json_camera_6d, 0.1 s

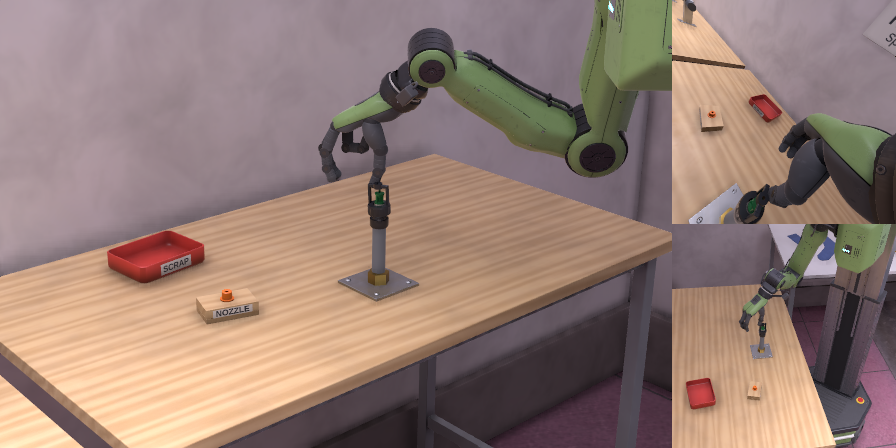R 27 -74 1703, -4 92 38, -91 -20 38, 51, tips 15 13 125, 24 79 125, 6 79 125, -10 40 66. Base. Camera 1528, 0 -93 -37
{"arm": {"position": [0.027, -0.074, 1.703], "rotation": [-0.423, 0.332, -0.843, -0.905, -0.199, 0.375], "gripper": 0.051, "thumb": [0.015, 0.013, 0.125], "index": [0.024, 0.079, 0.125], "middle": [0.006, 0.079, 0.125], "ring": [-0.010, 0.040, 0.066]}, "base": [0.000, 0.000, 0.000]}

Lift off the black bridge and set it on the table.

{"arm": {"position": [0.017, -0.067, 1.684], "rotation": [-0.348, 0.344, -0.872, -0.936, -0.171, 0.306], "gripper": 0.050, "thumb": [0.015, 0.014, 0.125], "index": [0.024, 0.080, 0.125], "middle": [0.006, 0.078, 0.125], "ring": [-0.010, 0.040, 0.066]}, "base": [0.000, 0.000, 0.000]}
